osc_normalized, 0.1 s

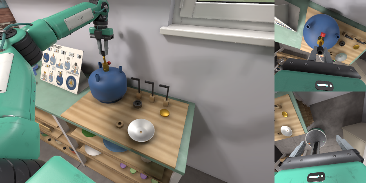R 488 -208 435, 0 0 -100, 0 -100 0, 110. L 642 533 309, -9 0 -100, 24 -97 -2, 23. Base. Head 29 38. Camera 131 42 572, 69 38 -62, 48 -88 0

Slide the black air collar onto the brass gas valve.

[0.000, 0.000, 0.000, 0.000, 0.000, 0.000, -1.00, -0.001, 0.000, -0.016, 0.000, 0.000, 0.000, 1.00, 0.000, 0.000, 0.000, 0.000, 0.000]
